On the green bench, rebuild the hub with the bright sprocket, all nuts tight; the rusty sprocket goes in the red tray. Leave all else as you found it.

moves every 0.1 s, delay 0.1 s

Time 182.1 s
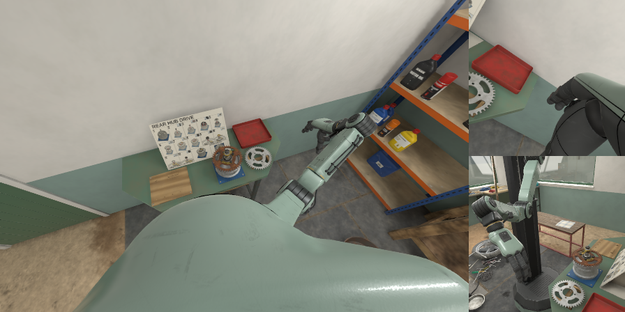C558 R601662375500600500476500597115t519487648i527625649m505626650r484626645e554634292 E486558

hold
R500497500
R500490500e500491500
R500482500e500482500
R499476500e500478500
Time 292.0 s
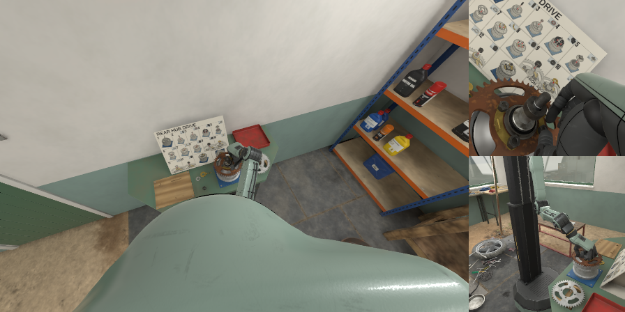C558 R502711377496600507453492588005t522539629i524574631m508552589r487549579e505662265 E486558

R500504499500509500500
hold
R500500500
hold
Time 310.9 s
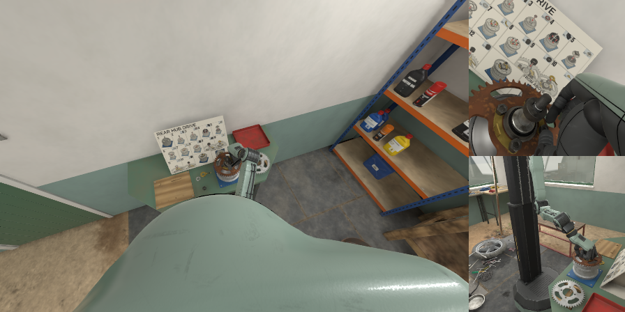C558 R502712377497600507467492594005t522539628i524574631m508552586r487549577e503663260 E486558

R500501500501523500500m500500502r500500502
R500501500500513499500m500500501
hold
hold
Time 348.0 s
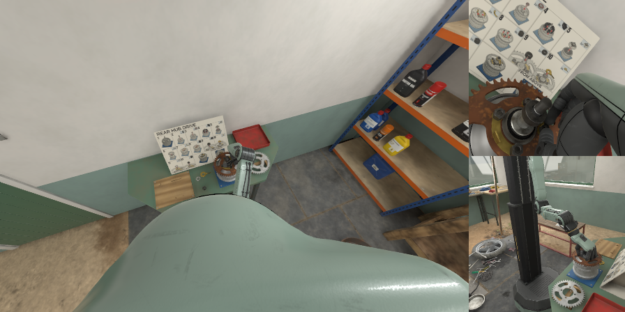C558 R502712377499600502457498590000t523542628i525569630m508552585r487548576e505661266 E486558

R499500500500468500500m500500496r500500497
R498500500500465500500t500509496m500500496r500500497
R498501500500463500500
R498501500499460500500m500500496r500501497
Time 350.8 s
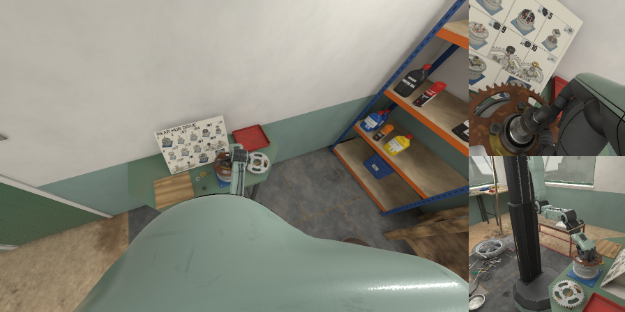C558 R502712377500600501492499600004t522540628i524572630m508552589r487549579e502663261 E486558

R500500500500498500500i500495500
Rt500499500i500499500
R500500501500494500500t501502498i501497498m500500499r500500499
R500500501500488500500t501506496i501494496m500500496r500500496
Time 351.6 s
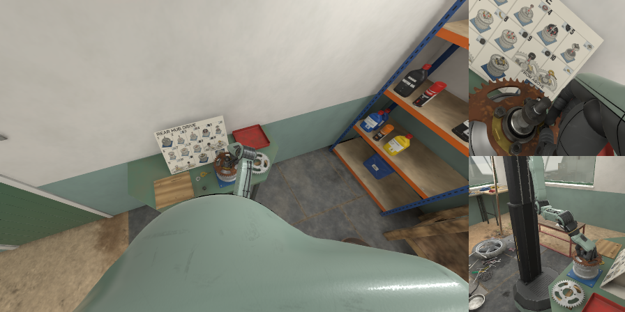C558 R502712377500600501454499589000t523542628i524569631m508553584r487549574e505661268 E486558

R499500501500466500500m500500496r500500497
R498501500499464500500m500500496r500501497
R498501500499462500500m500500496r500501497
R498501500500461500500
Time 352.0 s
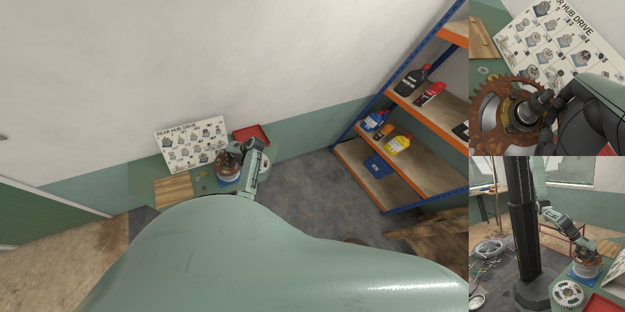C558 R501712378500600501414499551000t523542629i525569631m508553578r487550570e510656283 E486558

R498501500500473500500m500501498r499501498
hold
R499500499500498500500
Rt500509496m500501499r500501499
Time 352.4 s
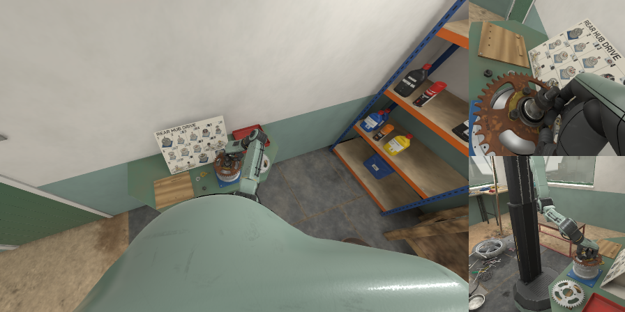C558 R501711378499600501404499528001t523542629i525569631m508554576r486550568e512652290 E486558

hold
Rt501507496i501493496
Rt500503499i500497499
R500498500499502499500t500499500i500501500m500499501r500499501
R500497500499516499500
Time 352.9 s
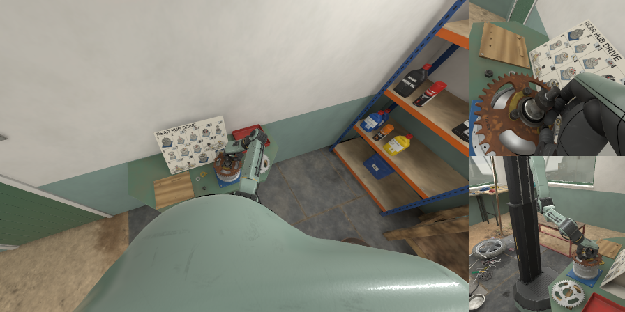C558 R501711377499600500404499529001t522541629i525569631m508554576r486551568e512652290 E486558

R501497500500532499500t500499500i500501500
R502499499501538499500t500498500i500503500m500500501r500500501
R501499499501538500500t500497500i499504500m500499504r500499503
R501500499501537500500t500499500m500500507r500499506
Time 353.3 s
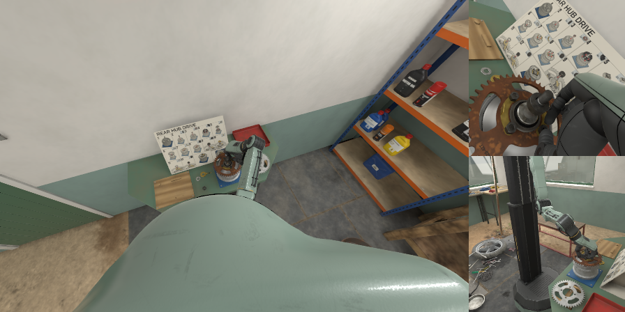C558 R502711378500600499431500572004t522539629i525572631m508553578r486550570e508659276 E486558

R502501500501535499500m500500507r500499507
R501501500501532499500m500500507r500499507
R501501500501530500500m500499506
R501502499501529500500r500500503
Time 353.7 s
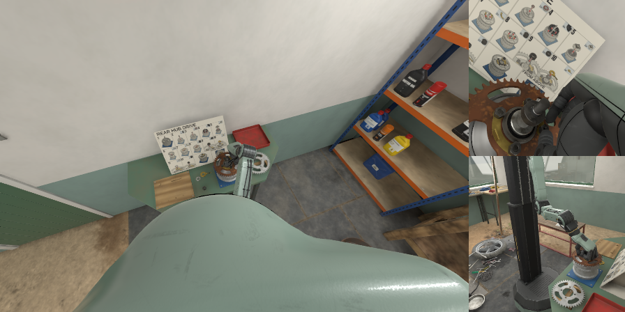C558 R502711377500600499473500596005t522539629i524574631m508552587r486548578e504662265 E486558

R501501499501522499500
R500500501
hold
hold
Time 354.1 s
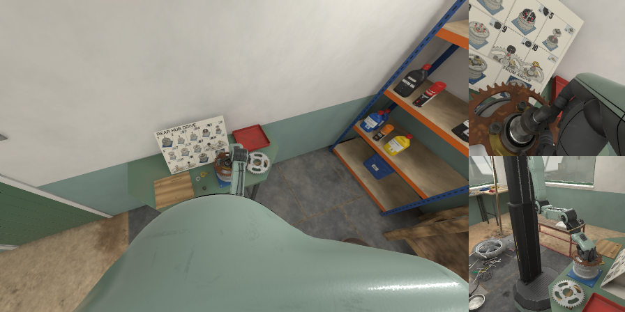C558 R502712377500600500492500600005t522539629i524574631m508552589r486549580e502662262 E486558

hold
hold
Rt500502500i500497500
R500500500500499500500t500505500i501494500
R500500500500498500500
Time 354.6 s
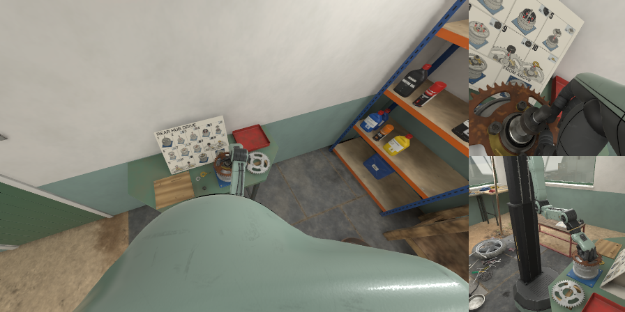C558 R502712377500600500492500600003t522540629i524572631m508552589r486549580e502662262 E486558

R500500500500497500500t500499500i501494500
R500500500500493500500t500501499i500498499
R500501501500487500500t501503498i501496497m500500498r500500498
R499501500500479500500m500500497r500500496
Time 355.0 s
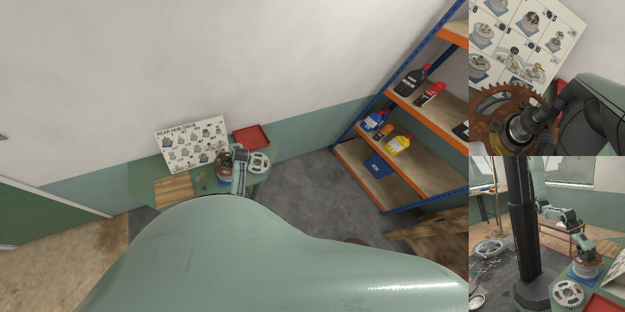C558 R502712377501600500483500599000t522541629i524569632m508552589r486549579e503662263 E486558

R499500500500473500500t501506498i501494497m500500496
R499500501499471501500t500506498i501493497m500500496r500500497
R499500501499468501500t500507497m500500496r500500497
R499501501500466500500i501492496m500500496r500500497
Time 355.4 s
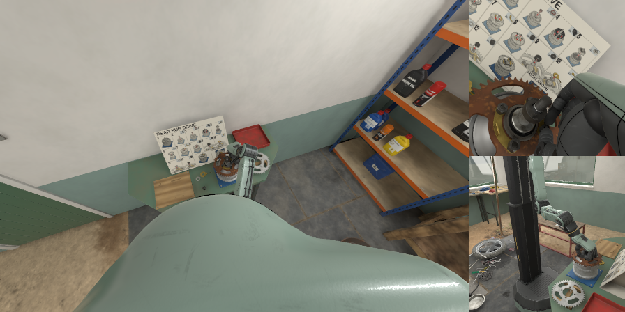C558 R502712377500600500445500584000t522541629i525569631m508552584r486549575e507660272 E486558

R499501501500464500500t501508496m500500496r500501497
R498501500500461500500t501509496i502491496r500501497
R498500501500463500500i502491495m500501497r500501497
R499500500499478500500
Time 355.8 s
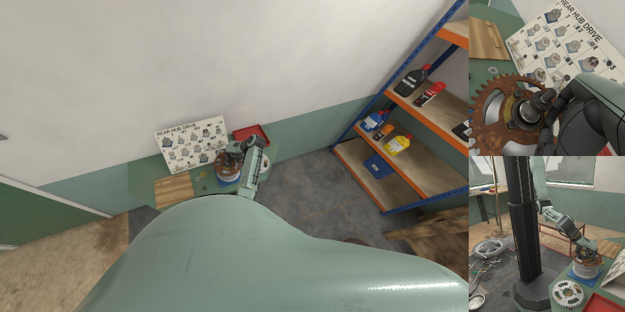C558 R501712378500600501409500541000t522541629i525568631m508552579r486550571e511653288 E486558

R500500500499493500500t501510495i501491495m500501498r500501498
R500500500500499500500
hold
Rm500501499r500501499
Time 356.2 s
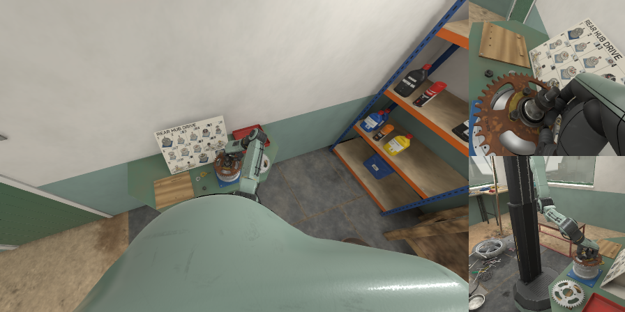C558 R501711378500600500404500528001t522541629i525568631m508553577r486551569e512652290 E486558

hold
hold
hold
R500501501
hold
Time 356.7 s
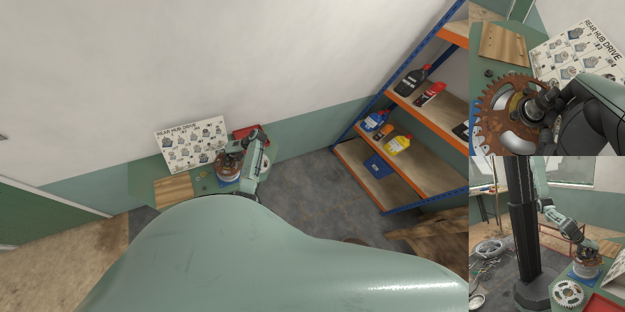C558 R501712378500600500404500529001t522541629i525568631m508554576r486552568e512652290 E486558

hold
R500499501t500507497i501493497
R501498501500503500500t500502499i500498499
R501497501500518500500t500499500i500501500
R502497500500533500500
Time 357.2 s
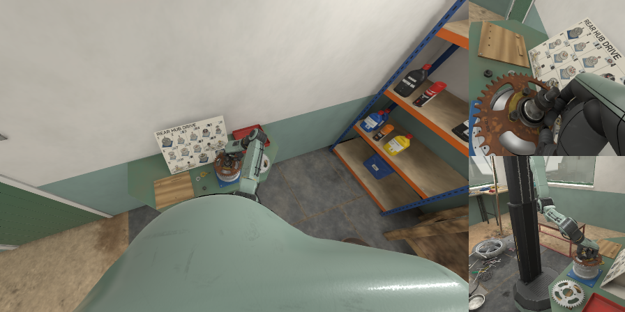C558 R501711378500600500406500534001t522541629i524568631m508554576r486552568e511654287 E486558

R501498498500538500500t500498500i500502500
R501499498500537500500t500497500i499504500m500499503r500499503
R501501499501536500500i499505500m500499506r500498505
R501502499501534500500t500499500i500503500m500500507r500499506
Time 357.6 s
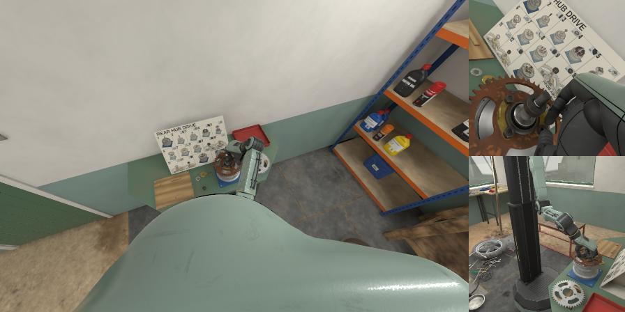C558 R502710378500600500438500579005t522539629i524572631m508554578r486551570e506660272 E486558

R500503499500531499500t500501500i500501499m500500507r500499506
R500503499500529499500m500499506r500499506
R500502499501528500500m500499505
R500502499501519500500r500499503
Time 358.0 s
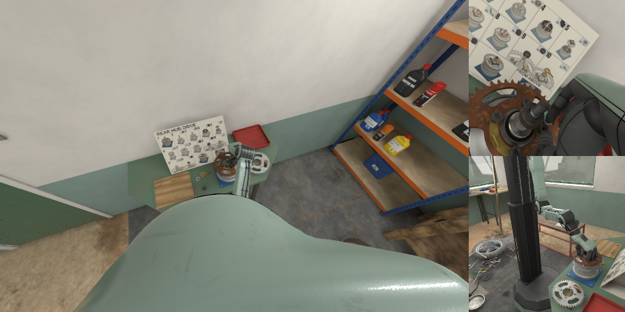C558 R502711377500600500481500598005t522539629i524574631m508553587r486549577e503662263 E486558

hold
hold
Rm500500501
R500500499
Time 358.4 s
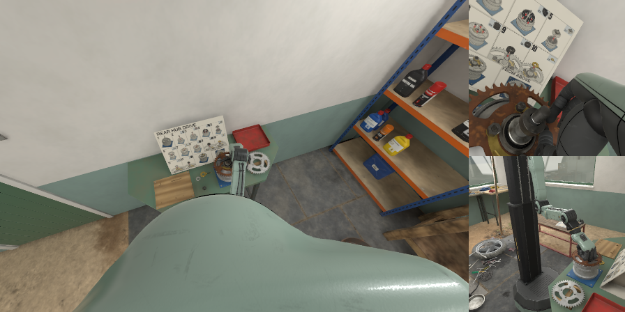C558 R502712377500600501492499600005t522539629i524574630m508552589r486548579e502662262 E486558

R500500499500501500500
R500500500500500500500t500502500i500497500
Rt500505500i501495500
R500500500500499500500
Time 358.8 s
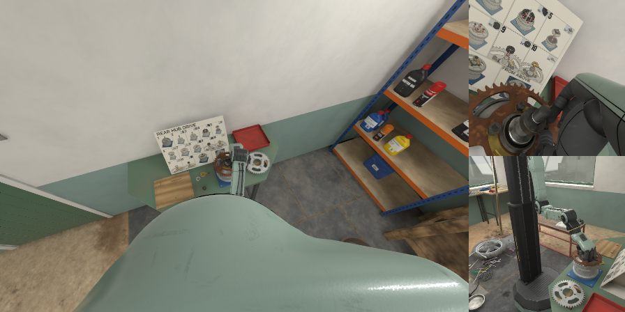C558 R503712377500600501492499600003t522540629i524572631m508552590r486548579e502662262 E486558

R500500500500498500500t500499499i501495500
R500500501500496500500t500498499i500498500
R500501501499491500500t500502498i500497498m500500499
R500501500499484500500t500505498i500497497m500500496r500500497
